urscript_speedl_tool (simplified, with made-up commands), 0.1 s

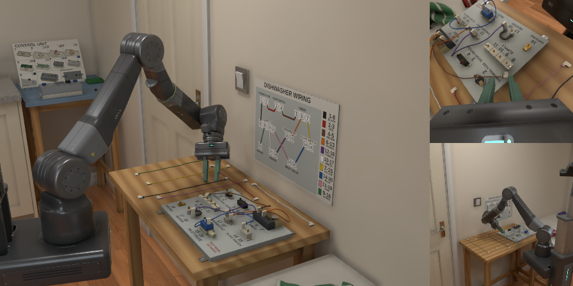R -22 657 1493, -6 75 -66, -98 9 18, 26. Base. Camera 723, 0 34 94, 100 1 0

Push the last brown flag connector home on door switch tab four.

speedl(in_tool([-0.020, 0.016, 0.065, 0.00, 0.00, 0.00]), a=5)
rq_move(195)
set_base([0.000, 0.000, 0.00])
